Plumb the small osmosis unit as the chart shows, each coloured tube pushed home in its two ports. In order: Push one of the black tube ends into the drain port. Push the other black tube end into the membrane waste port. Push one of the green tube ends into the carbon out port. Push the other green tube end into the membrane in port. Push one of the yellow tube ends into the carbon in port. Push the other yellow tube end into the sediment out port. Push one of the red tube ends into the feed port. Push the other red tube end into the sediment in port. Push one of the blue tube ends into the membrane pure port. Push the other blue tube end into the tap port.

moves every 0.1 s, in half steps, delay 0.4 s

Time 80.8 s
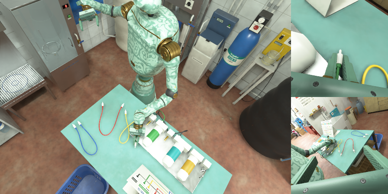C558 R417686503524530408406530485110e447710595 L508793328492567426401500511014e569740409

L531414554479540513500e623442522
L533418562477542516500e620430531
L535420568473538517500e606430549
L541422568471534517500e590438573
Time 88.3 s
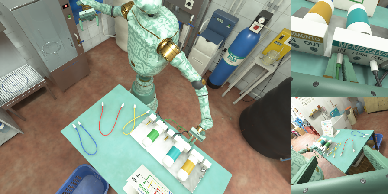C558 R417686503524530408406529485110e447710595 L603788328444555437425500567014e612717418

L500500500
hold
hold
hold
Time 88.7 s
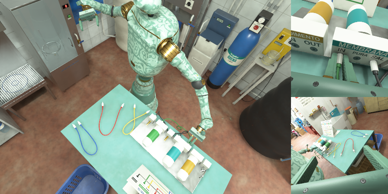C558 R417686503524530408406529485110e447710595 L603788328444554437425500566014e612717419

L502500501500500500519
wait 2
L500498500
L500496500
L503490505
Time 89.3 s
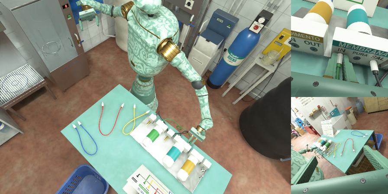C558 R417686503524530408406530485110e447710595 L603788328444554437425500566021e612717418

L507480511
L510458514497498503500
L512438514495494503500
L509422512487482507500
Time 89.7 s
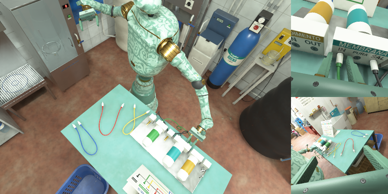C558 R417686503524530408406529485110e447710595 L603788328444554437425500566033e612717418

L499416506480468513500
L480432484478458518500
L457458459480454519500
L439476445490458517500
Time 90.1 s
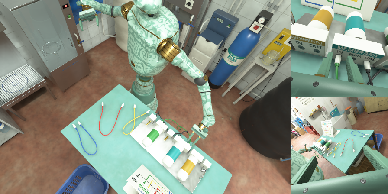C558 R417686503524530408406529485110e447710595 L605781331445553436424500565033e617713426

L432486440499462513500
L432488446502466510500
L434490454508470508500
L431492463514472507500e514446402
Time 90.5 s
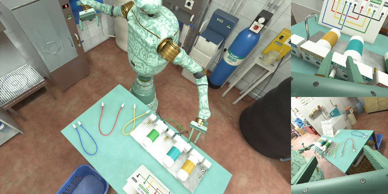C558 R417686503524530408406529485110e447710595 L601765328462537415409499540033e616716440

L432494473519472504500e500454405
L436494489527470500500e489462410
L437492503533470498500
L438490517534470498500
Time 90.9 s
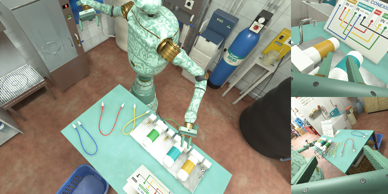C558 R417686503524530408406529485110e447710595 L587762316482536408402491516033e619710427

L439490529539468499500
L441490539539466501500
L443492545539464501500
L444494550538460503500
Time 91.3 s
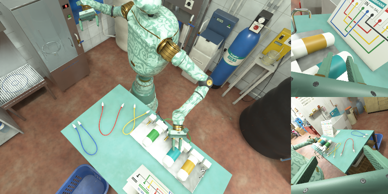C558 R417686503524530408406529485110e447710595 L572761312501552414401489492033e617703408

L443498555534456506500
L441502555529452508500
L441506555524448507500
L444510550518450506500
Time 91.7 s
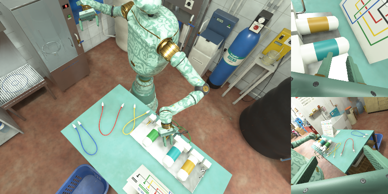C558 R417686503524530408406529485110e447710595 L559759321520573435407495465033e607704395

L446514548512454505500e437512468
L450516547509454502500e446490462
L454516548506452501500e451474458
L457518553504450499500e449470459
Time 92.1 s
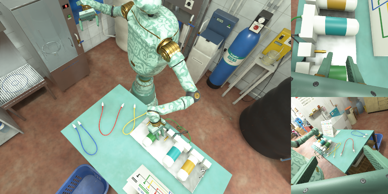C558 R417686503524530408406529485110e447710595 L547759333535586462425502434033e593710385

L459522559501446496500e446472464
L462524565498442492500e441478469
L465526570497440488500e442490479
L473526574498442484500e443494485
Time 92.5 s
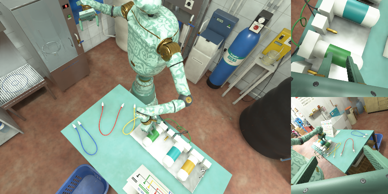C558 R417686503524530408406529485110e447710595 L537762342543588479447506415033e580709377

L479522575499444480500e446496488
L484522578503444477500
L488524579504444474500
L494526579506446472500
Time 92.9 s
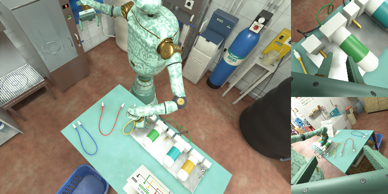C558 R417686503524530408406529485110e447710595 L528768358554584501491506401033e568705371

L501528580508450471500
L504530569509460477500
L506528552508472484500
L507522531504484493500
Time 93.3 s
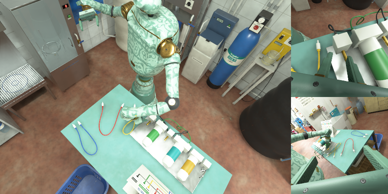C558 R417686503524530408406530485110e447710595 L525773374563574525534504406033e557705369

L506516515501492498500
L503508505
L500502502
hold
